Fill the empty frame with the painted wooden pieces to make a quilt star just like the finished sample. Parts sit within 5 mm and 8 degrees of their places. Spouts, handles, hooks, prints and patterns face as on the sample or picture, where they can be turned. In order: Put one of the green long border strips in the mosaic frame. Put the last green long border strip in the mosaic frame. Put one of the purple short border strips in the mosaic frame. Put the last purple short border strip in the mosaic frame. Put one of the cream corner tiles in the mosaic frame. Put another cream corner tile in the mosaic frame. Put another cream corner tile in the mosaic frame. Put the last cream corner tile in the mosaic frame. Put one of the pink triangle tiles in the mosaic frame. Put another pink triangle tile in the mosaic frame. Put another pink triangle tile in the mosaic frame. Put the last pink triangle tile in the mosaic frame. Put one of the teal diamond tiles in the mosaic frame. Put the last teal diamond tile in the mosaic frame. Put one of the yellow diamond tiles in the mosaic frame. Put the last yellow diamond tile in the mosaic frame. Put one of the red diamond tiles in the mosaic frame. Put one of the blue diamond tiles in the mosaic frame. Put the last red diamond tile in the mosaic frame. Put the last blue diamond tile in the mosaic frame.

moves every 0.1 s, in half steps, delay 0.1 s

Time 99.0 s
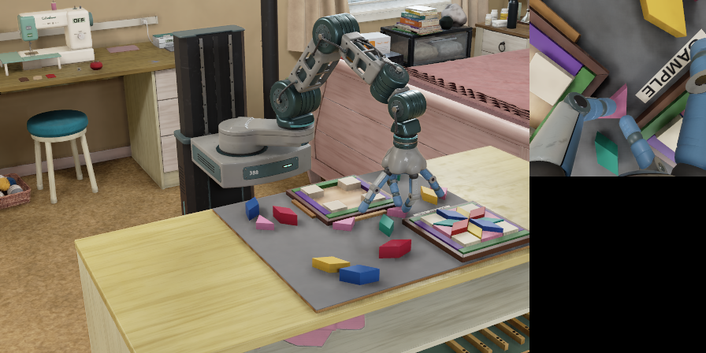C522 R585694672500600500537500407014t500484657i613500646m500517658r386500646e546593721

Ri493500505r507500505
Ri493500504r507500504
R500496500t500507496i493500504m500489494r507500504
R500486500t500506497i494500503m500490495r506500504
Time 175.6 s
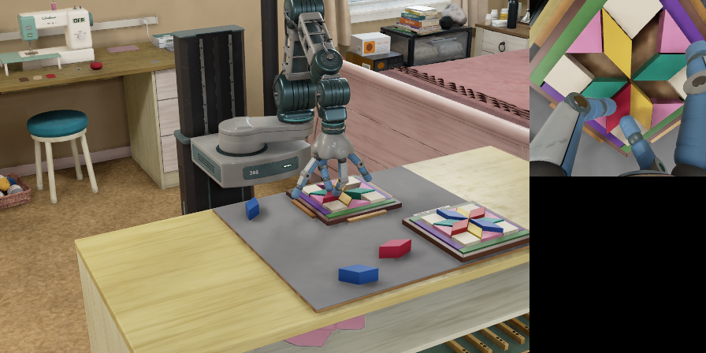C522 R542690690500600500544500410014t500484658i611500648m500517657r389500648e527582746

hold
Ri501500499m500495498
Rt500502499i504500497m500497499r497500498
Rt500498499i509500494m500500499r491500493
Rt500496500i512500491m500503500r489500492
Rt500496500r491500493
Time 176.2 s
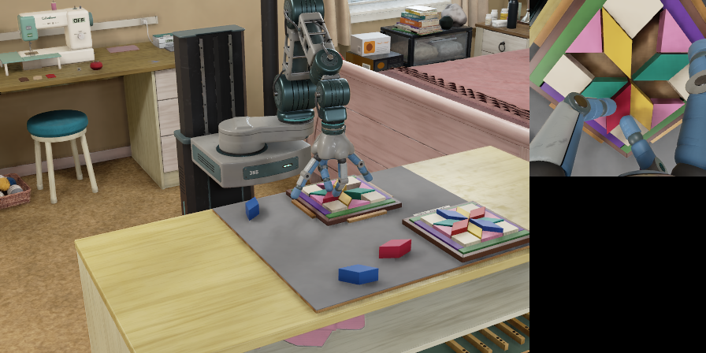C522 R542690690500600500544500410014t500484657i615500646m500517657r386500646e527582746

Ri505500495r494500495
hold
hold
R498496500
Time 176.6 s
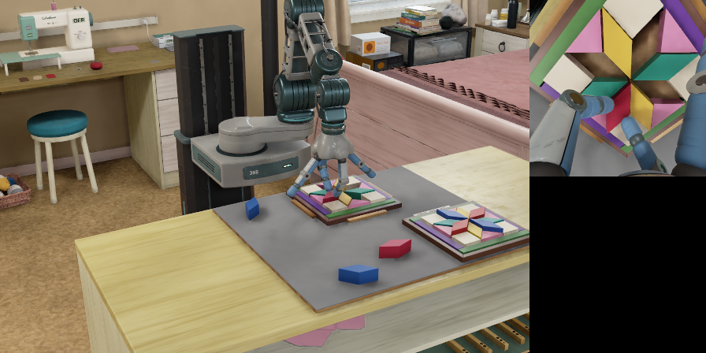C522 R542690690500600500544500410021t500480657i624500638m500520658r376500638e527582746

R492490499
R474488496500494500500
R451490492500486500500
R423494488500476500500
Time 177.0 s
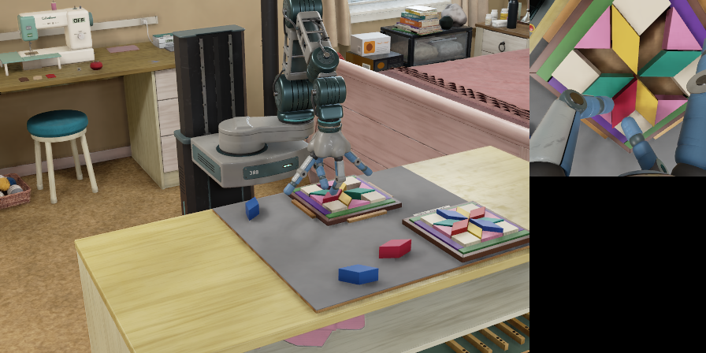C522 R538688689500600500546500411021t500480657i624500638m500520658r376500638e526582747

R398496485500470502500
R386496482500466502500
R382496482502466500500
R380498482500464500500
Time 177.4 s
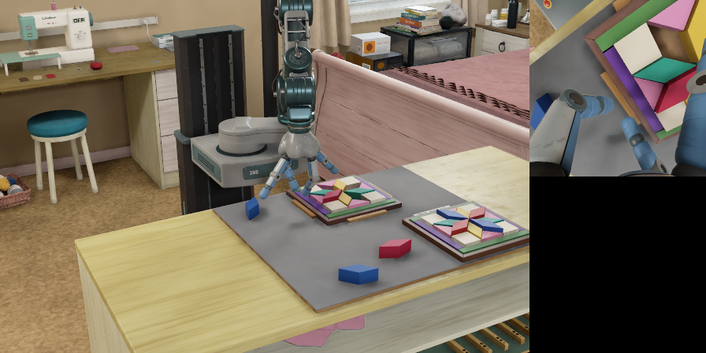C522 R517687686500600500565500424021t500480657i624500638m500520658r376500638e521581746

R384498482500466502500
R396498485500470502500
R413498487500474502500
R443498491500482502500
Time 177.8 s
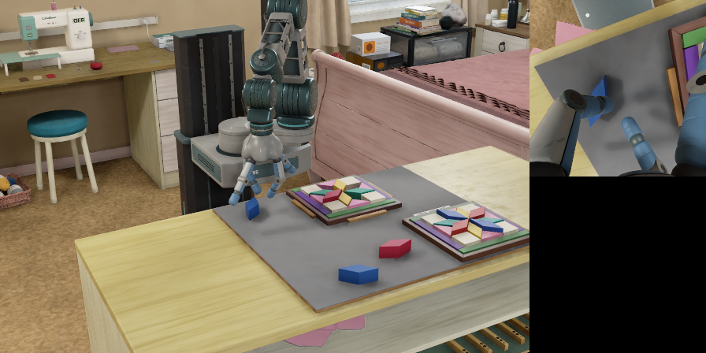C522 R494686682501600500581499441021t500480657i624500638m500520658r376500638e515581739

R471498494500490502500
R490500499
hold
hold
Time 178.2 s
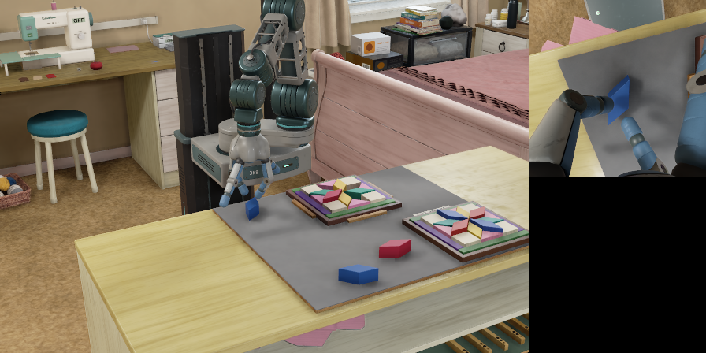C522 R488686681500600500584500447021t500480657i624500638m500520658r376500638e513581736

hold
R502502498
R502508498
R500518498
R500524500
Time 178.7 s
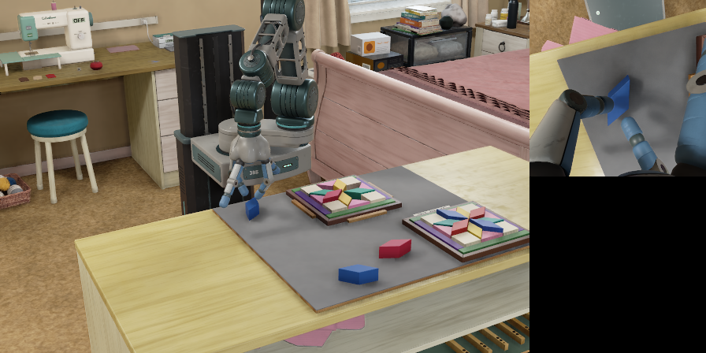C522 R488687681500600500584500446021t500480657i624500638m500520658r376500638e513581735

R500520500
R500512502
R500506500
R500502500
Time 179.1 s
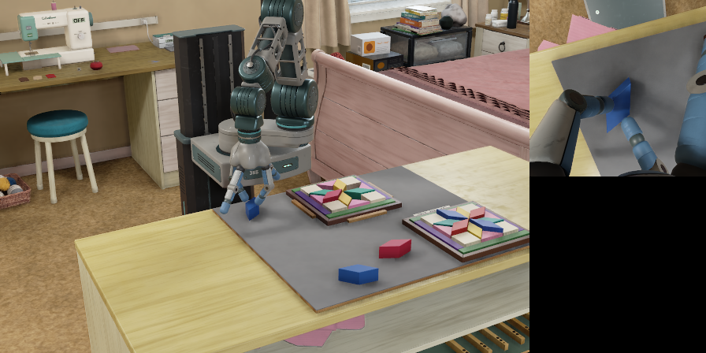C522 R488691681500600500584500446021t500480657i624500638m500520658r376500638e512582733

hold
Rt500505500m500495500
hold
Rt500505500m500495500
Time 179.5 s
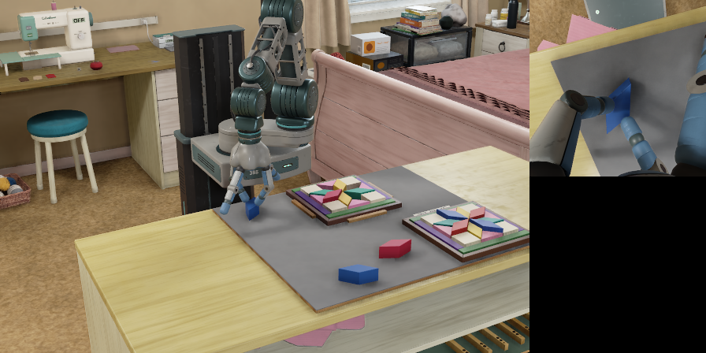C522 R489691681500600500584500446017t500482657i624500638m500518658r376500638e512582733

R500502500t500501500m500494500
Rt500502499m500497499
Rt500505497i499500501m500493496r501500501
Rt500508496i495500504m500489494r505500504
Rt500509495i493500506m500487493r507500506
Ri493500506r507500506
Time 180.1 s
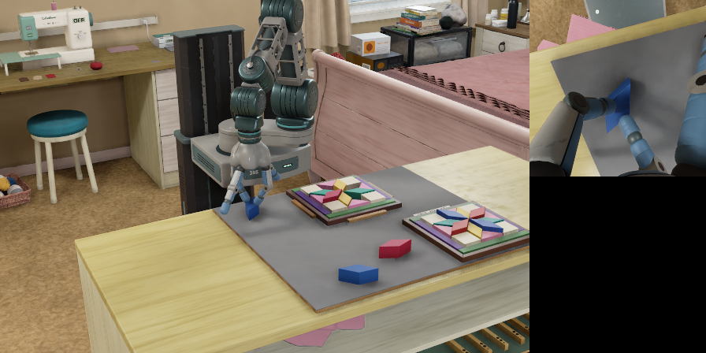C522 R489691681500600500584500446014t500483658i622500640m500516658r377500640e512582733

Ri493500505r507500505
Ri493500505r507500505
Ri493500505r507500505
Ri493500505r507500505
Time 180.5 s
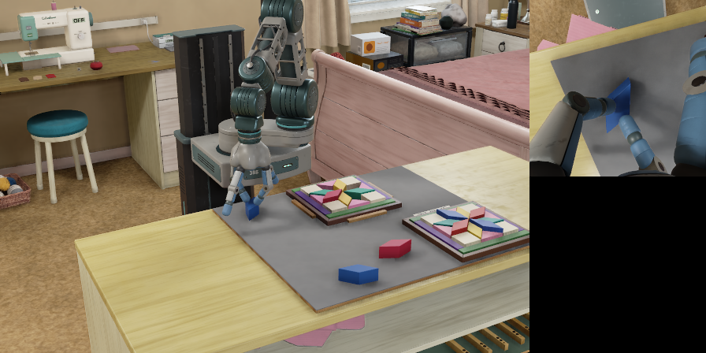C522 R489691681500600500584500446014t500483657i613500647m500516658r386500647e512582733

Ri493500505r507500505
R500498500t500508497i494500504m500489495r507500504
R500490500t500507497i497500502m500491495r503500502
R500474500t500506498i501500499m500492496
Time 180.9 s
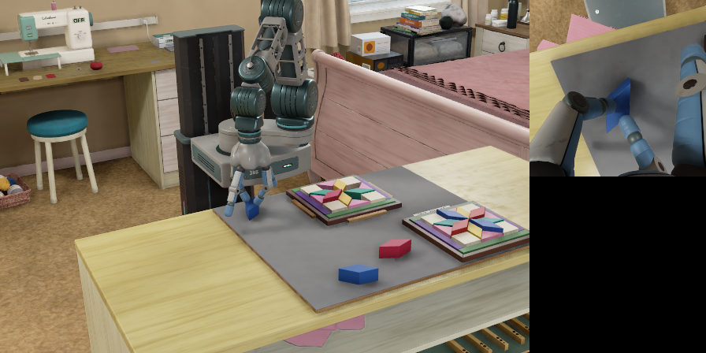C522 R489691681500600500584500446014t500483657i606500652m500516658r394500652e512582733

R500454500t500505498i503500498
R506448503500496500500m500493497r497500498
R517458509500490500500r495500497
R540474517500478500500t500504498i502500498m500494497r495500497
